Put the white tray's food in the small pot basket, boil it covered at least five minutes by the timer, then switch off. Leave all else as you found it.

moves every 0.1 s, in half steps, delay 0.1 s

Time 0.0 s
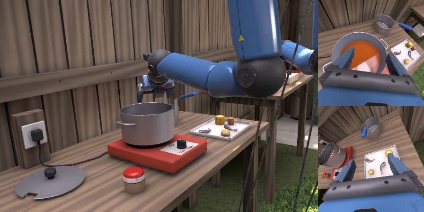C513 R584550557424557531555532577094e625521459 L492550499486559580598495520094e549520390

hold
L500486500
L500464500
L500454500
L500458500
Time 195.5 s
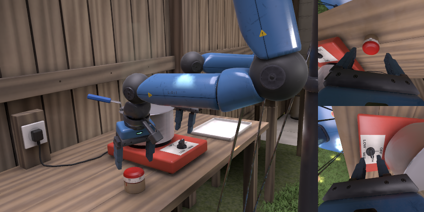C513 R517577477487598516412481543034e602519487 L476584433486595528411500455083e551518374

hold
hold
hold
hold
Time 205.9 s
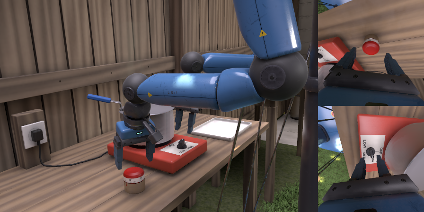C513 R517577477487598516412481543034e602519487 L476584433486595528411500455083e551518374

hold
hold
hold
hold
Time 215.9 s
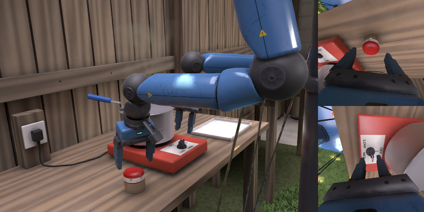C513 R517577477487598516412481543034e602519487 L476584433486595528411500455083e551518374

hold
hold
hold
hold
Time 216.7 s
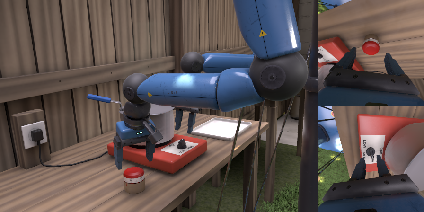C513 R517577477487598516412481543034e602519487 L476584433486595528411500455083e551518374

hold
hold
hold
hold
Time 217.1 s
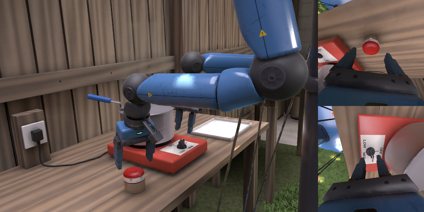C513 R517577477487598516412481543034e602519487 L476584433486595528411500455083e551518374

hold
hold
hold
hold
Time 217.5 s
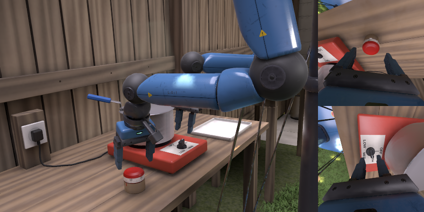C513 R517577477487598516412481543034e602519487 L476584433486595528411500455083e551518374

hold
hold
hold
hold
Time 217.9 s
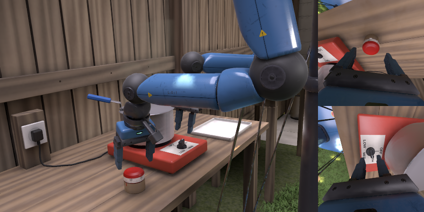C513 R517577477487598516412481543034e602519487 L476584433486595528411500455083e551518374

hold
hold
hold
hold
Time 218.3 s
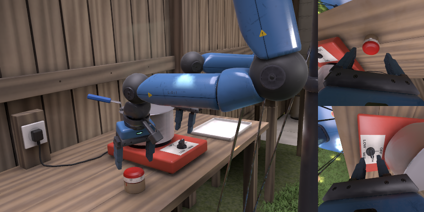C513 R517577477487598516412481543034e602519487 L476584433486595528411500455083e551518374

hold
hold
hold
hold
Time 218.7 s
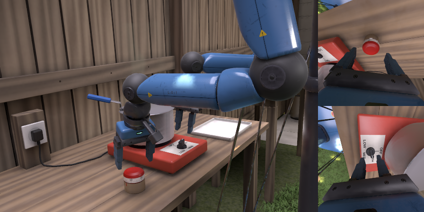C513 R517577477487598516412481543034e602519487 L476584433486595528411500455083e551518374

hold
hold
hold
hold
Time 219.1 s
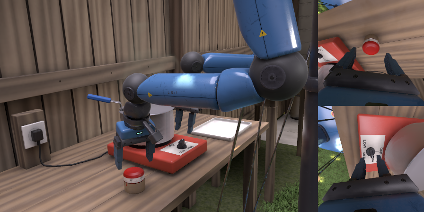C513 R517577477487598516412481543034e602519487 L476584433486595528411500455083e551518374

hold
hold
hold
hold
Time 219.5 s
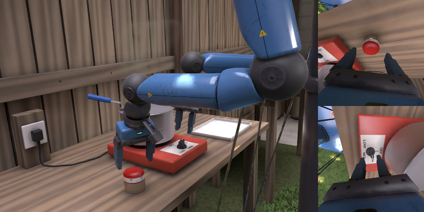C513 R517577477487598516412481543034e602519487 L476584433486595528411500455083e551518374

hold
hold
hold
hold
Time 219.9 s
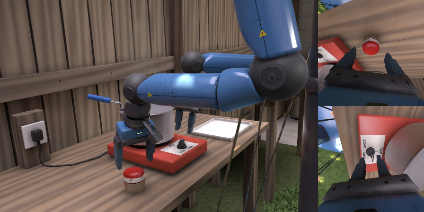C513 R517577477487598516412481543034e602519487 L476584433486595528411500455083e551518374

hold
hold
hold
hold
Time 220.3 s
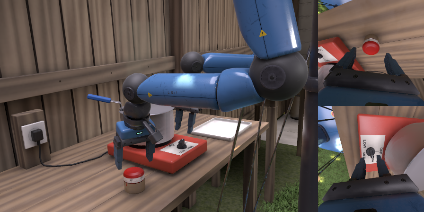C513 R517577477487598516412481543034e602519487 L476584433486595528411500455083e551518374

hold
hold
hold
hold
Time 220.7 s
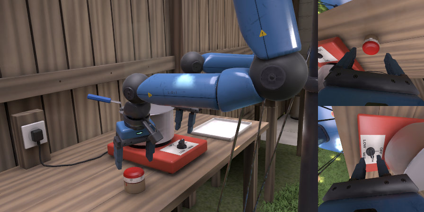C513 R517577477487598516412481543034e602519487 L476584433486595528411500455083e551518374

hold
hold
hold
hold
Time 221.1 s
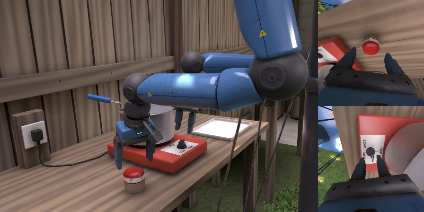C513 R517577477487598516412481543034e602519487 L476584433486595528411500455083e551518374

hold
hold
hold
hold
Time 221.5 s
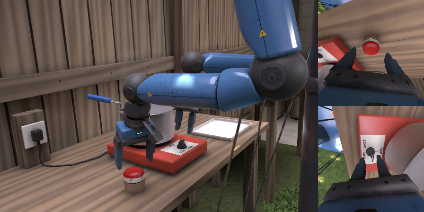C513 R517577477487598516412481543034e602519487 L476584433486595528411500455083e551518374

hold
hold
hold
hold
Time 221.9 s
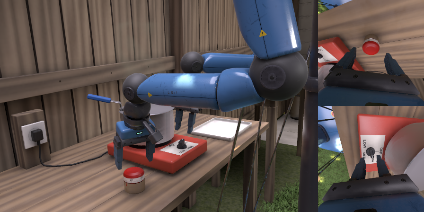C513 R517577477487598516412481543034e602519487 L476584433486595528411500455083e551518374

hold
hold
hold
hold
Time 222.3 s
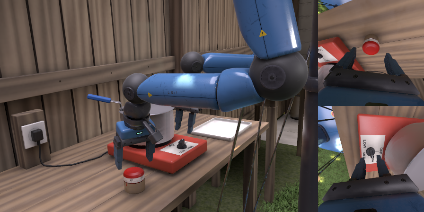C513 R517577477487598516412481543034e602519487 L476584433486595528411500455083e551518374

hold
hold
hold
hold
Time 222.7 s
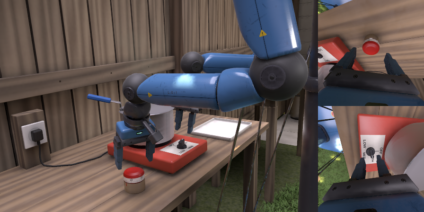C513 R517577477487598516412481543034e602519487 L476584433486595528411500455083e551518374

hold
hold
hold
hold
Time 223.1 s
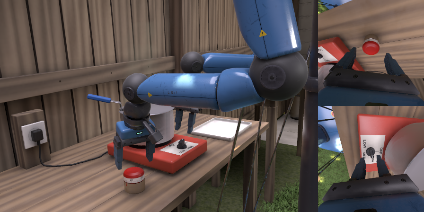C513 R517577477487598516412481543034e602519487 L476584433486595528411500455083e551518374

hold
hold
hold
hold
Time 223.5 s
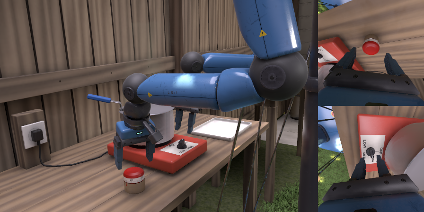C513 R517577477487598516412481543034e602519487 L476584433486595528411500455083e551518374

hold
hold
hold
hold
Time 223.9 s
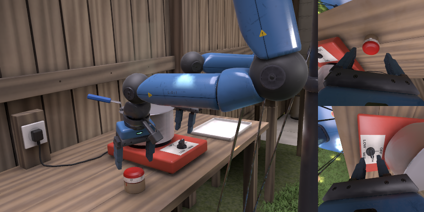C513 R517577477487598516412481543034e602519487 L476584433486595528411500455083e551518374

hold
hold
hold
hold
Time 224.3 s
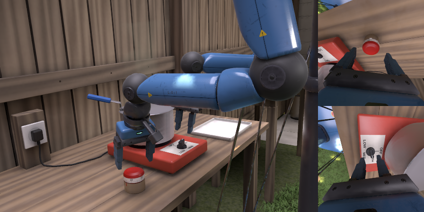C513 R517577477487598516412481543034e602519487 L476584433486595528411500455083e551518374

hold
hold
hold
hold
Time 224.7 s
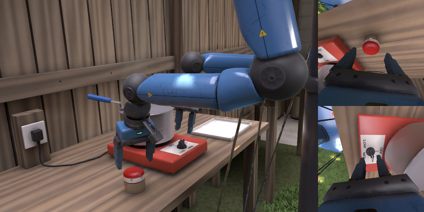C513 R517577477487598516412481543034e602519487 L476584433486595528411500455083e551518374

hold
hold
hold
hold
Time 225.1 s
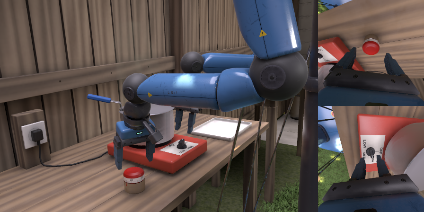C513 R517577477487598516412481543034e602519487 L476584433486595528411500455083e551518374

hold
hold
hold
hold
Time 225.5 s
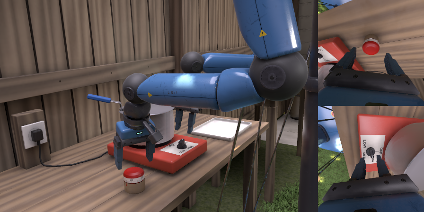C513 R517577477487598516412481543034e602519487 L476584433486595528411500455083e551518374

hold
hold
hold
hold
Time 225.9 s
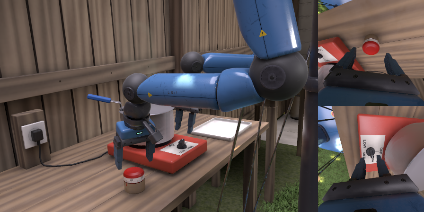C513 R517577477487598516412481543034e602519487 L476584433486595528411500455083e551518374

hold
hold
hold
hold
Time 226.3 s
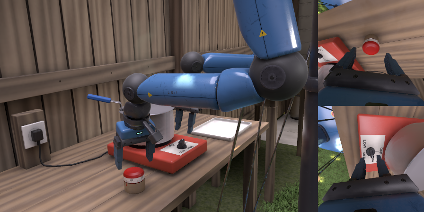C513 R517577477487598516412481543034e602519487 L476584433486595528411500455083e551518374

hold
hold
hold
hold
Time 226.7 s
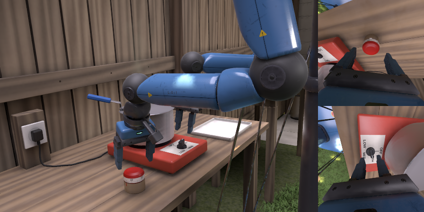C513 R517577477487598516412481543034e602519487 L476584433486595528411500455083e551518374

hold
hold
hold
hold
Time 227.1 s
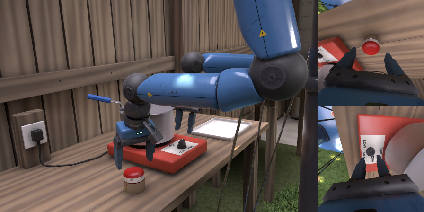C513 R517577477487598516412481543034e602519487 L476584433486595528411500455083e551518374

hold
hold
hold
hold
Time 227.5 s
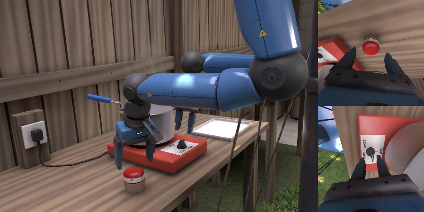C513 R517577477487598516412481543034e602519487 L476584433486595528411500455083e551518374

hold
hold
hold
hold
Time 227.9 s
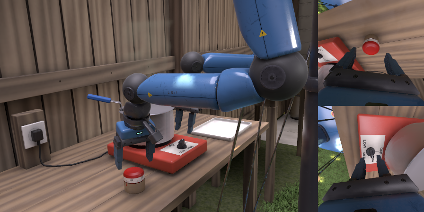C513 R517577477487598516412481543034e602519487 L476584433486595528411500455083e551518374

hold
hold
hold
hold
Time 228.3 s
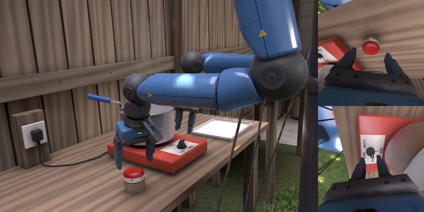C513 R517577477487598516412481543034e602519487 L476584433486595528411500455083e551518374

hold
hold
hold
hold
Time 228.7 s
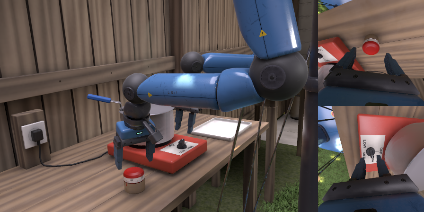C513 R517577477487598516412481543034e602519487 L476584433486595528411500455083e551518374

hold
hold
hold
hold
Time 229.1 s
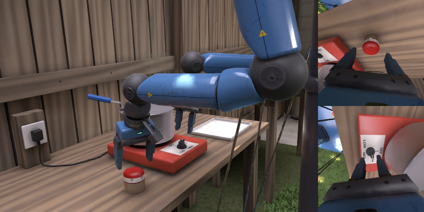C513 R517577477487598516412481543034e602519487 L476584433486595528411500455083e551518374

hold
hold
hold
hold
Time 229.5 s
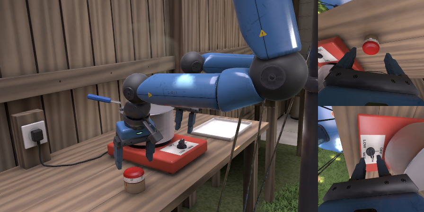C513 R517577477487598516412481543034e602519487 L476584433486595528411500455083e551518374

hold
hold
hold
hold
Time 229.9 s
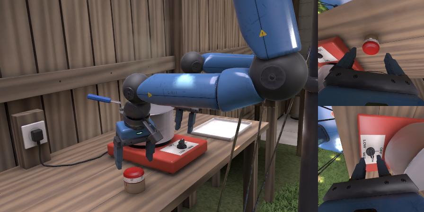C513 R517577477487598516412481543034e602519487 L476584433486595528411500455083e551518374

hold
hold
hold
hold
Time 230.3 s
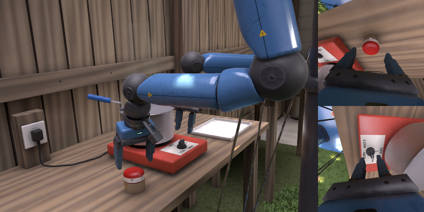C513 R517577477487598516412481543034e602519487 L476584433486595528411500455083e551518374

hold
hold
hold
hold
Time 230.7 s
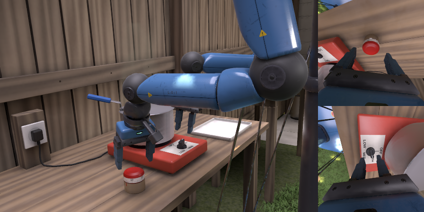C513 R517577477487598516412481543034e602519487 L476584433486595528411500455083e551518374

hold
hold
hold
hold
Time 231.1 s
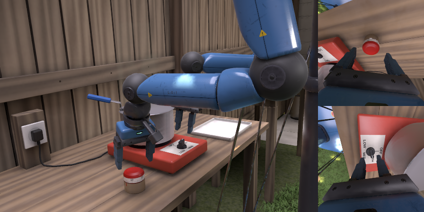C513 R517577477487598516412481543034e602519487 L476584433486595528411500455083e551518374

hold
hold
hold
hold
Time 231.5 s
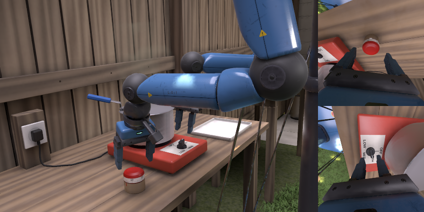C513 R517577477487598516412481543034e602519487 L476584433486595528411500455083e551518374

hold
hold
hold
hold
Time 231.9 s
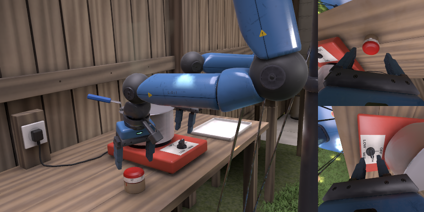C513 R517577477487598516412481543034e602519487 L476584433486595528411500455083e551518374

hold
hold
hold
hold
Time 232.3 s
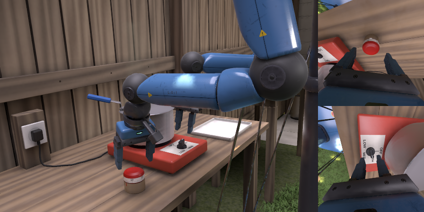C513 R517577477487598516412481543034e602519487 L476584433486595528411500455083e551518374

hold
hold
hold
hold
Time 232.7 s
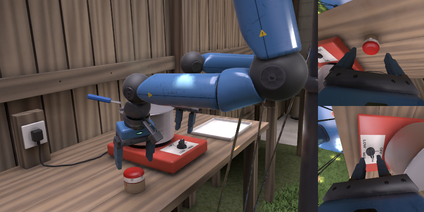C513 R517577477487598516412481543034e602519487 L476584433486595528411500455083e551518374

hold
hold
hold
hold
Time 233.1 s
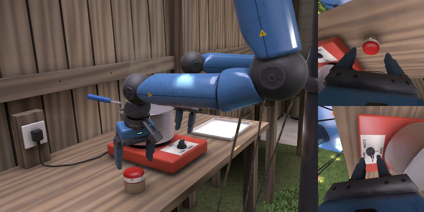C513 R517577477487598516412481543034e602519487 L476584433486595528411500455083e551518374

hold
hold
hold
hold
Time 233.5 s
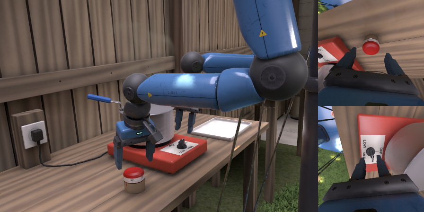C513 R517577477487598516412481543034e602519487 L476584433486595528411500455083e551518374

hold
hold
hold
hold
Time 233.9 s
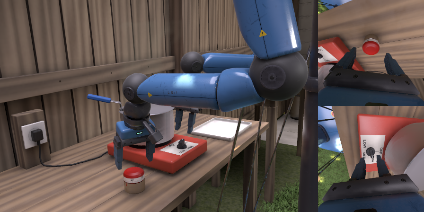C513 R517577477487598516412481543034e602519487 L476584433486595528411500455083e551518374

hold
hold
hold
hold
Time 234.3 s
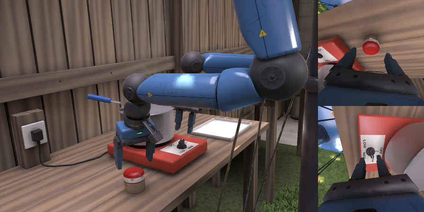C513 R517577477487598516412481543034e602519487 L476584433486595528411500455083e551518374

hold
hold
hold
hold
